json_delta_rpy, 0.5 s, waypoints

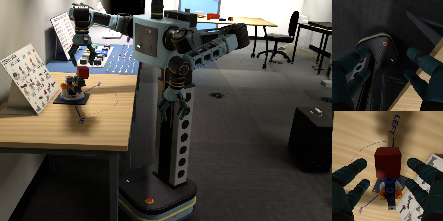R 451 -29 271, 0 0 -100, 97 -24 0, 57, tips 18 -37 131, 19 36 131, -19 37 131, -19 -37 131. L 283 440 135, -6 -16 -98, 94 -35 0, 54, tips 19 35 131, 19 -35 131, -19 -35 131, -19 35 131. Base. Camera 1132 1425 674, -59 -72 -37, -78 62 6

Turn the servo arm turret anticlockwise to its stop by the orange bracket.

{"right": {"position": {"x": -40.6, "y": -44.2, "z": 6.6}, "rotation": {"roll": -0.7, "pitch": 0.3, "yaw": -44.4}, "grip": 0.60, "thumb": {"thumb_x": 0.0, "thumb_y": -4.6, "thumb_z": 0.0}, "index": {"index_x": 0.0, "index_y": 6.0, "index_z": 0.0}, "middle": {"middle_x": 0.0, "middle_y": 4.9, "middle_z": 0.0}, "ring": {"ring_x": 0.0, "ring_y": -4.9, "ring_z": 0.0}}, "left": {"position": {"x": -0.2, "y": -0.1, "z": 0.1}, "rotation": {"roll": 0.1, "pitch": 0.0, "yaw": 0.0}, "thumb": {"thumb_x": 0.0, "thumb_y": -0.7, "thumb_z": 0.2}, "index": {"index_x": 0.0, "index_y": 0.0, "index_z": 0.1}, "middle": {"middle_x": 0.0, "middle_y": 0.0, "middle_z": 0.2}, "ring": {"ring_x": 0.0, "ring_y": 0.3, "ring_z": 0.0}}}
